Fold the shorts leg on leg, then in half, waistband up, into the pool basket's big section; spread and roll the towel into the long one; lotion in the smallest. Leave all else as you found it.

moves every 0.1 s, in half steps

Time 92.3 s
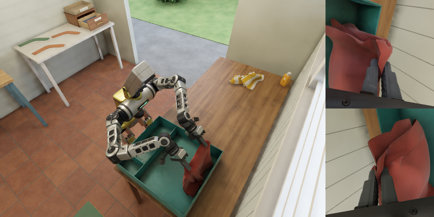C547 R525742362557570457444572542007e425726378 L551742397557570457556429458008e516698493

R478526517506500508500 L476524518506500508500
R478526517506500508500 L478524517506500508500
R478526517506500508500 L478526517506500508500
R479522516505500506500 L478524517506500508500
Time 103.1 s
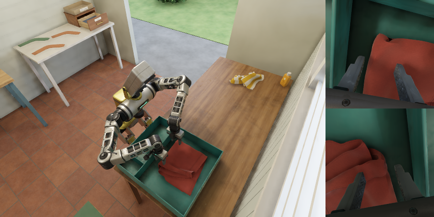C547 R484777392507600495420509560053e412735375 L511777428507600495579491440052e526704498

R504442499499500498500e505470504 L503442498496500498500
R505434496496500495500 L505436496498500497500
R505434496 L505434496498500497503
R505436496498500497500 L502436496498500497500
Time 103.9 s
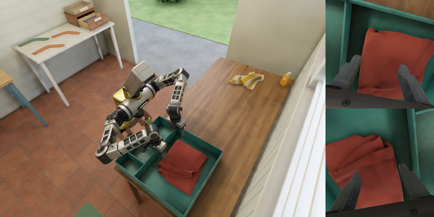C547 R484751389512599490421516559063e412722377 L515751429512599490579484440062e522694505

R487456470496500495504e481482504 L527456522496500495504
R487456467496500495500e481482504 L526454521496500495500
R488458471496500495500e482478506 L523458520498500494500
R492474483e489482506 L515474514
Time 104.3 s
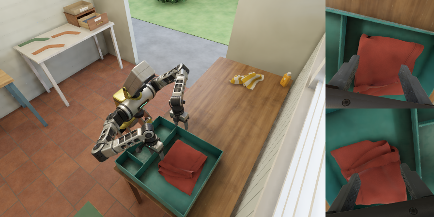C547 R482742382516598488422520559067e408718378 L520742433516598487578480441066e523690511

R498490494
hold
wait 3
R500502500
hold
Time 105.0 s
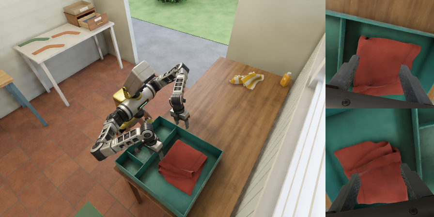C547 R482740382516598488422520559067e408717379 L521741434516598488578479441066e523690512

hold
hold
R519528508502500503497
R539554515505500506500
R549566518506500508500 L502500499
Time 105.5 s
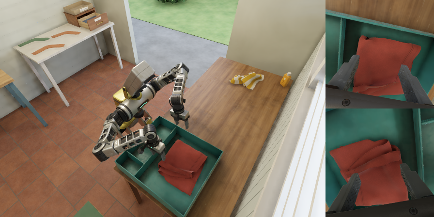C547 R486746383514599489421517559067e412718378 L521741434516598488578479441066e523690512

R547562519506500508500
R546562521506500508500
R547562519505500506492
R546562518505502506500
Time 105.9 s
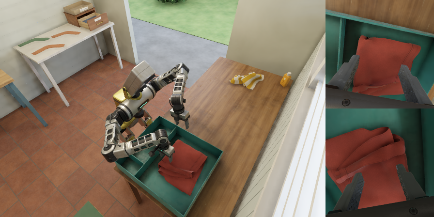C547 R496760387508600494420510560056e422722379 L521740434516598488578479441066e523690512

R544564519505502506500
R533564520504500505500
R520562523
R514562522
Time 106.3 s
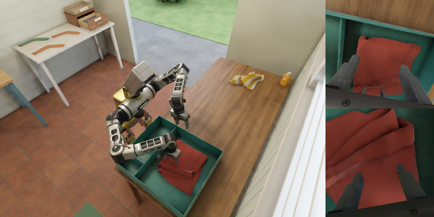C547 R503774392504600496421505561056e431727380 L521740434516598488578479441066e523690512

R513560520
R507548512
R500536503
R498530497
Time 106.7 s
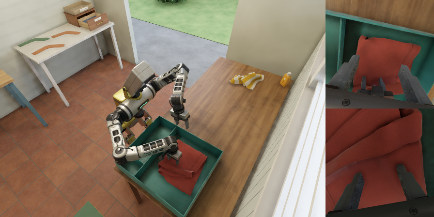C547 R505784395504600496421505560056e432731379 L521740434516598488578479441066e523690512

R496526495
R490516487e486502495
R480508477e477500493
R477504472e471498492
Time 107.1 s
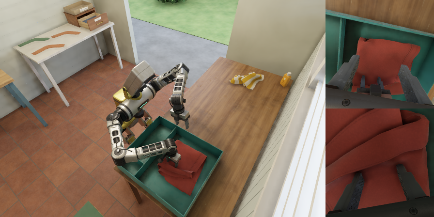C547 R502788392504600496421505561056e430732378 L521740434516598488578479441066e523690512

R477500472
R479500473
R478500471
R477502472
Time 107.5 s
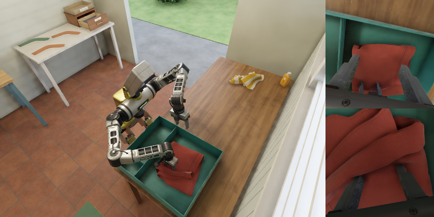C547 R498788386504600496421505561056e424733377 L521740434516598488578479441066e523690512

R478502474
R478502471
R478500471500500500500
R477498472
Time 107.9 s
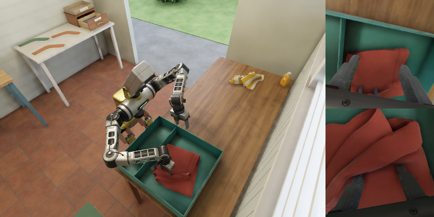C547 R493788380504600497421505560056e419733376 L521740434516598488578479441066e523690512

R477496472
R478496474
R478496474
R479494473
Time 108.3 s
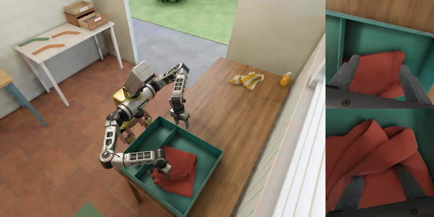C547 R488787375504600497421505560056e414734375 L521740434516598488578479441066e523690512

R479490473
R483476480
R487458490
R490450493
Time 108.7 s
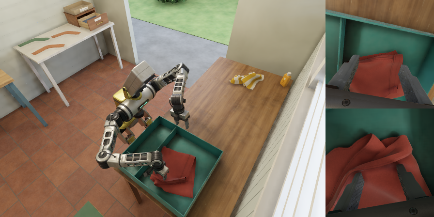C547 R484782370504600497421506560056e410732375 L521740434516598488578479441066e523690512

R491448494
R494438505498500497500
R495428516496500495500
R494422522495500494500
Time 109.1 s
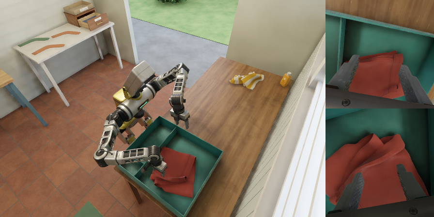C547 R483769371506600495421508560056e408728376 L521740434516598488578479441066e523690512

R494422522495500494500e495468506
R496424521495500494500e496466508
R497424522495500494500
R495422524495500494500
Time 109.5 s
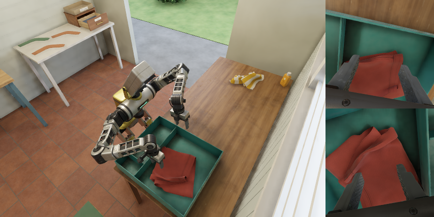C547 R482752376512599491421515560056e407722377 L521741434516598488578480441066e523690512

R494428522496500495500
R497456512
R500486503
R500500500500500500500
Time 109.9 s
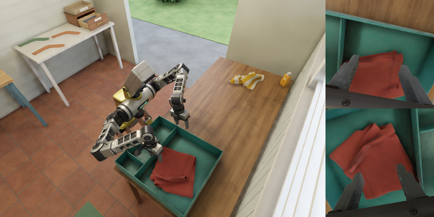C547 R481742379514598489422517560056e408718378 L521740434516598488578479441066e523690512

R500500500
B498500501
B491500507
B477500519
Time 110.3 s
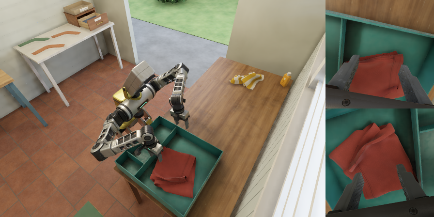C547 R481742380514598489421517559056e408718379 L520741435516598488578480441066e522690513

B461499532
R500498503 B450498542
L498498504 B446498546
B448498544
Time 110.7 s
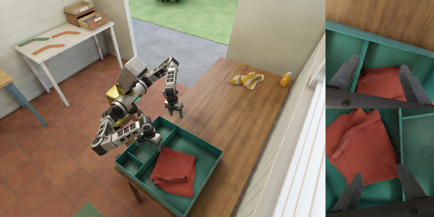C547 R478742398515598491415517550056e406718388 L511740457518598490585480451066e504690535

B455498537
L501500497 B468499527
B484500514
R501502497 L503502496 B497500506
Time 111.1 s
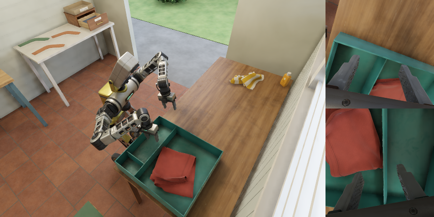C547 R474741411516598492411518542056e404718395 L502740472519598491588479458066e488690549

R501502497 B502500507
B502500515
B500500523
R501500502 L501500502 B499500531
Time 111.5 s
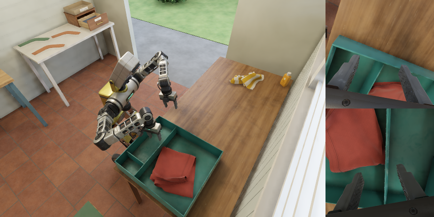C547 R480742413516598493409518538056e409718395 L505740476519598492590479462066e487690552

B499500538
R501500502 B500500544
B500500550
L501500502 B500500557
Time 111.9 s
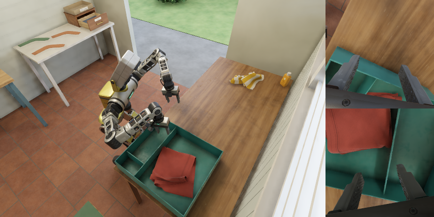C547 R493742424517598495405517527056e425718397 L509740490520598495594479474066e483690563

R501500502 B499500562
B499500567
B500500571
L500500500500498500500 B500500575
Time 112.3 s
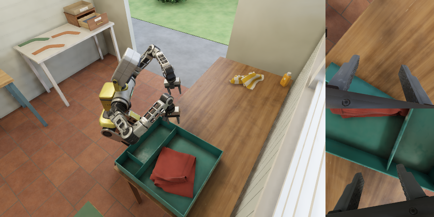C547 R509742444517598499402517507056e449718404 L513740512521598498598479493066e472690579

R502500500 B500500578
B500500581
B500500582
B500500584
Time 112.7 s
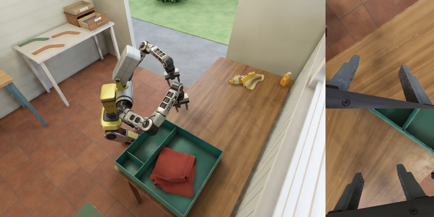C547 R525742472517598503403517483056e475718419 L512740539520598504596479517066e456690594

B500500584
B500500584
B500500583
B500500582
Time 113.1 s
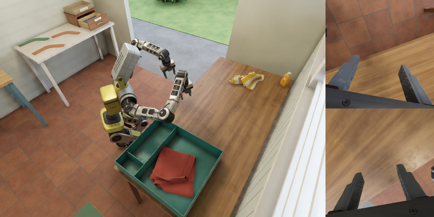C547 R532742505516598507410517460056e498718441 L503740566519598508589479541066e435690605

B500500580
B500500577
B500500573
B500500569
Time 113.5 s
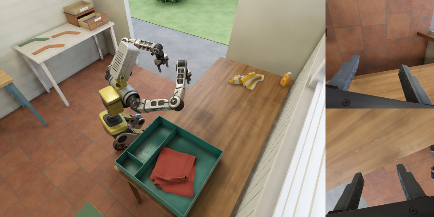C547 R532742536514598510422517440056e514718465 L489740588516598513577479561066e414690610

B500500564
B500500559
B500500554
B500500548
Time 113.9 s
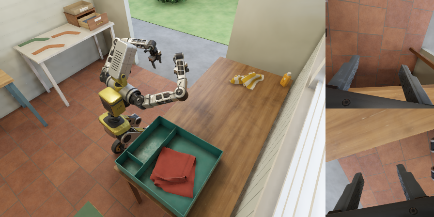C547 R527742559512598513434517427056e522718486 L475740603514598515565479574066e398690611

B500500541
R500500497 L502500499 B500500534
B500500527
B500500520
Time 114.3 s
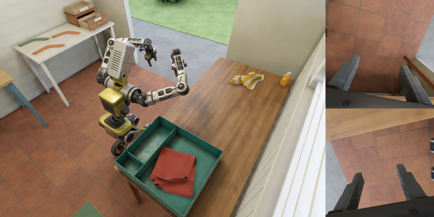C547 R522742572510598514443517420056e525718499 L466740610512598517556479580066e388690610

B500500512
R502500499 L502500499500502500500
B503500501
B509500500
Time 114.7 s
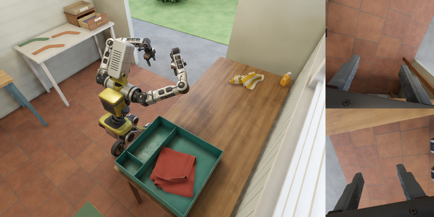C547 R521742575510598514444518419056e525718502 L464740612512598517555479581066e386690610

B516500500
B523500500
B530500500
B536500500
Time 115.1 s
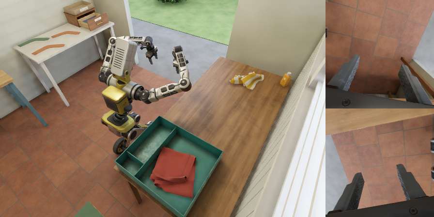C547 R526742582510598514444518419056e530718510 L470740619512598517555479581066e392690618

B541500500
R500500500 B546500500
B552500500
B556500500
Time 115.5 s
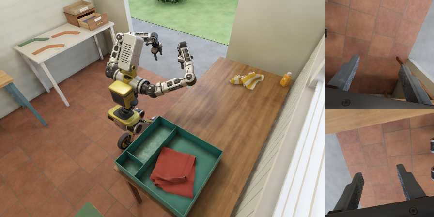C547 R537742598510598514444518419056e542718526 L481740636512598517555479581066e403690634

B560500500
B564500500
B567500500
B569500499
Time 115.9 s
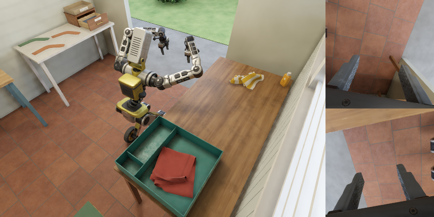C547 R551742618510598514444518419056e557718548 L494740655512598517555479581066e418690657

B571500499
B573500500
B574500500
B573500500
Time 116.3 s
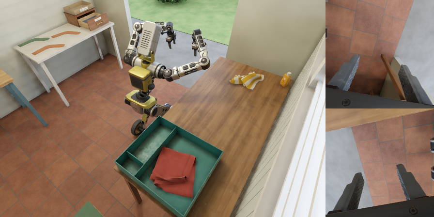C547 R571742647510598514444518419056e575718574 L514740684512598517555479581066e436690683

B572500500
B572500500
B570500500
B568500500
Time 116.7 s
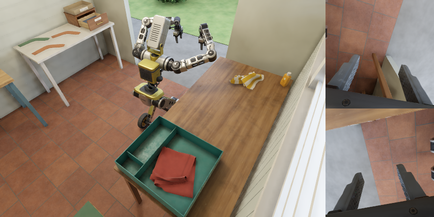C547 R589742673510598514444517419056e592718600 L532740710512598517555480581066e454690708

B564500500
B561500500
B557500500
B552500500
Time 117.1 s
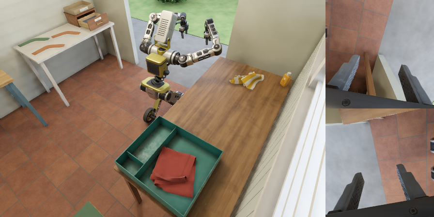C547 R602742692510598514444517419056e608718622 L545740730512598517555480581066e469690730

B547500500
B542499500
B537499500
B531500500
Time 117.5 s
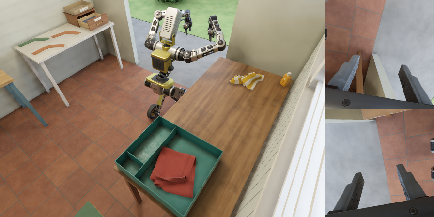C547 R613742708510598514444517419056e618718637 L557740746512598517555480581066e480690746

B524501499
B517500500
B510500500
B504500500
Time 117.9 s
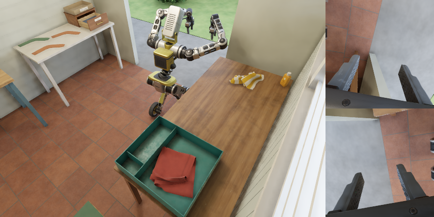C547 R619742717510598514444517419056e623718644 L563740754512598517556480581066e484690752

B501500496
B501500491
B502500484
B504500477
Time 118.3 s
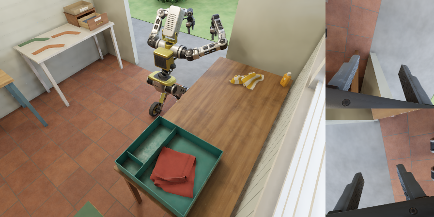C547 R621742714511598514442518420056e623718641 L565740753512598516558479579066e487690753

B505500471
R502500499 B505500465
L502500499 B505500459
R500500497 B506499452
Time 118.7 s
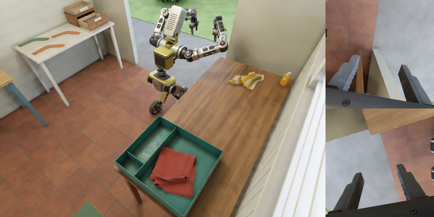C547 R627742703512598513434518427056e621718630 L575740747514598515565479573066e498690755

B507499447
B508500442
B508500438
R500500500 L500500500 B508500433
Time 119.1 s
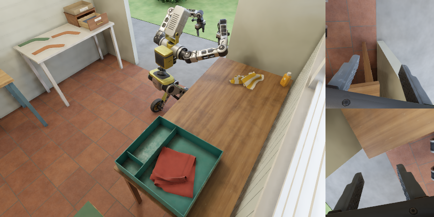C547 R633742685514598511424518437056e616718612 L589740737516598513575480562066e516690757

B509499429
B510499425
B510499422
B510499420
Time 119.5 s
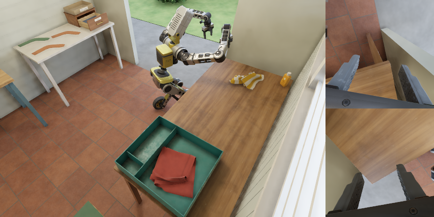C547 R638742655516598507411518458056e605718590 L608740716518598509588480542066e540690754

B511499418
B511499416
B511500415
R499500498 B511500415
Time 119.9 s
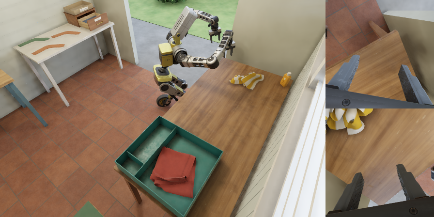C547 R635742624517598503403518482056e587718570 L621740691520598504596480518066e564690744

B511499415
R500500500 L500500498 B511499415
B511499416
B510499418
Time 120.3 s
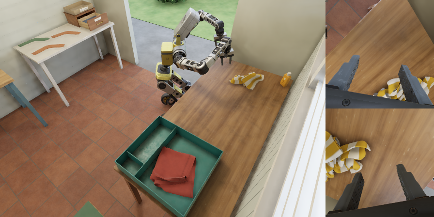C547 R624742595518598499402518507056e563718554 L628740662520598499598480493066e586690729

B510499421
B510499423
L500500502 B510500426
B509500430
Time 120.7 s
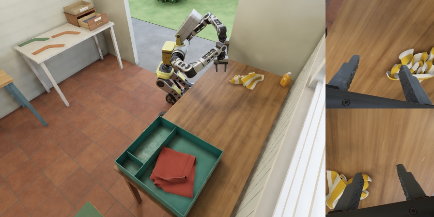C547 R608742571517598495406518529056e539718546 L627740636519598494593480471066e602690710

B508499434
B508499438
R500500500 B508500443
B507500448
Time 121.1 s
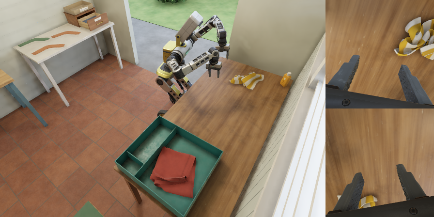C547 R591742555515598492413518546056e519718543 L622740615518598490586480454066e612690692

L501500502 B506500454
R500500500 B505500460
B504500466
B504500472
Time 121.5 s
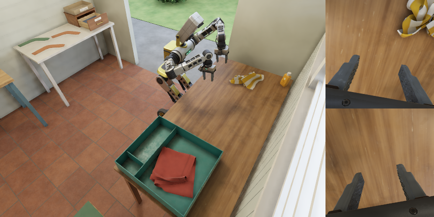C547 R579742546514598490420518557056e506718543 L617740602517598488580480443066e616690680

B503500478
R503500500 B502500485
L501500502 B501500492
hold
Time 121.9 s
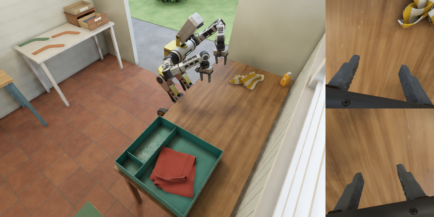C547 R574742543514598489423518561056e501718544 L614740597516598487577479440066e618690675

hold
hold
hold
R528508523498486501500 L522506516503512500497
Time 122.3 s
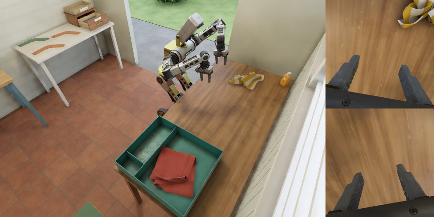C547 R574742543514598489422518560056e501718544 L615741598516598487576480439066e618690675

R556518545494470502497 L547512531506524501500
R570522557492464503500 L561516539507528502500
R569522555494464502500 L557516537507528502497
R565520554494466502500 L554516537507528502500
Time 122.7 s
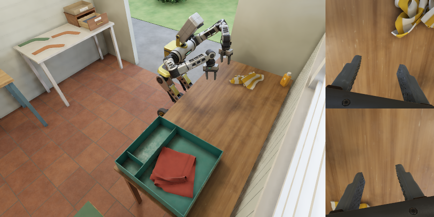C547 R589746555514598488409518537053e513717545 L627744605512599489562484423060e625695682

R566520555494466502500 L556516540508528501500
R567520554494464502500 L558516538507528499500
R567522554494464502497 L557516537506528501496
R567522554494466502500 L557514537507528502500
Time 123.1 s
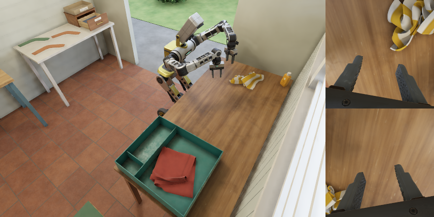C547 R603751567515598487402517511050e528716549 L639747614509599492544488411056e631700689

R566520555494466502500 L557514537506528501500
R566520555495466504500 L555516538507528499500
R565522554494464502500 L554516537507528499497
R556524542494464502500 L547520524506528501500
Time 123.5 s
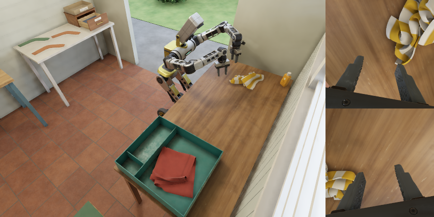C547 R617756579516598487402514484050e542717557 L651751622507600495525493403053e635705695

R546526533494466502497 L537524512504528502500
R542526528494468502500 L532526503504528502500
R539528528492466503500 L532526503504528502496
R539528528491466502500 L531526504502528503500
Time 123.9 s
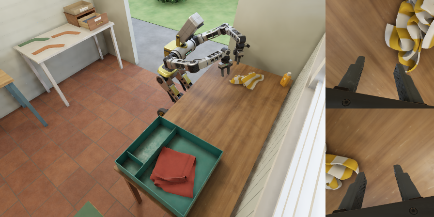C547 R626762585517598487409510459047e551720563 L658756623504600497504496400049e637709694

R541528529493466501500 L532526505502528503500
R541528529492466503500 L532526505503528500500
R541528526492466503497 L532528505503528500496
R539526528492468503500 L532528505504528502500
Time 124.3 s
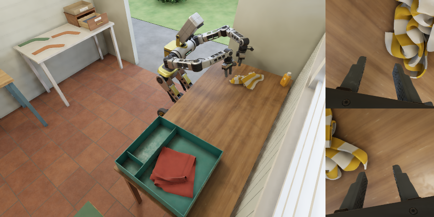C547 R635768591518597486422505437044e558723570 L665762624502600498483498402045e639714693

R541526529494468502500 L534526504504528502500
R541528529494466502500 L532526503502528503500
R538526526494468502500 L528524503501526502500
R525516516496480501500 L518516504502516499500
